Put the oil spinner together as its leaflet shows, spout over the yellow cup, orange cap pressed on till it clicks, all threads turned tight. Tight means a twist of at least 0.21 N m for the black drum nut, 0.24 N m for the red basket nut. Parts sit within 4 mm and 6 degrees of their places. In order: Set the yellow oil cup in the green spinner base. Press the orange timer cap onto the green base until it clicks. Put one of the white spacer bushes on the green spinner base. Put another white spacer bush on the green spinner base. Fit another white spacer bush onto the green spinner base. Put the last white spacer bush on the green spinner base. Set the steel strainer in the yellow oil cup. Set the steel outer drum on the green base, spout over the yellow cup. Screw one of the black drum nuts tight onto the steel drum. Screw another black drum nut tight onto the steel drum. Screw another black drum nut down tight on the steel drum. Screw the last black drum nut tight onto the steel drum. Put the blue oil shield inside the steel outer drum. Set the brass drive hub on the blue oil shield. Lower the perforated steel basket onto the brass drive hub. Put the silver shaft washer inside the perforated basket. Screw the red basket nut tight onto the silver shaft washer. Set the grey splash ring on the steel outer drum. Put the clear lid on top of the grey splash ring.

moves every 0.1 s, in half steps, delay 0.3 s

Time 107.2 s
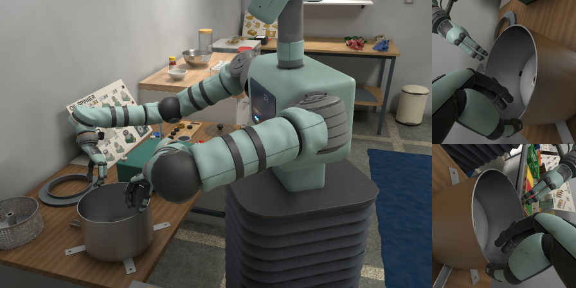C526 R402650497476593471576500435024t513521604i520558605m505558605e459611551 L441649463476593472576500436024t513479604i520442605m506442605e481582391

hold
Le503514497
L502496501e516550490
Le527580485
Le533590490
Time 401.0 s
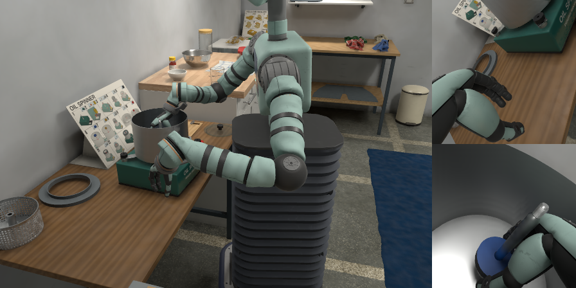C526 R443651575511595471403505477044t513501605i513578605m505536562e499629655 L457649482499600500568500427033t512483605i520438605m505438605e541614448

R502414527t499500500i500498500
R504416548500502500500t500504500i500494500m500500499
R505426571t500501500i500499500m500501500e494460550
R507452592500504500500t500502500i500498500m500501500e519474564
R509480604500508500500i500503500m500500501e541488572
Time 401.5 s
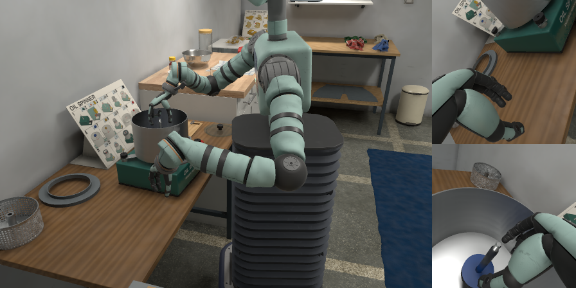C526 R444631578511595471403504477036t513505605i513572605m505536562e491621657 L457649481499600500568500427033t512483605i520438605m505438605e541614448

R509506608499508498500e559502571
R508524607499508498500e571512564
R507536605502508499500e578518555
R506542601502508499500e582520543
R507546598500508500500e581520535
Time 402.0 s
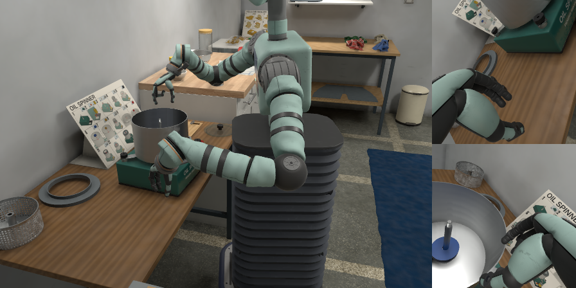C526 R445621603509595470402504482034t513507605i513571605m505537563e499616675 L457648482499600500568500427033t512483605i520438605m505438605e542614448

R507548598501508502500e580518528
R507546598503508501500e574512524
R507542598502508499500e566506519
R508538600500510500500e561504517
R508536602500510500500e555502513
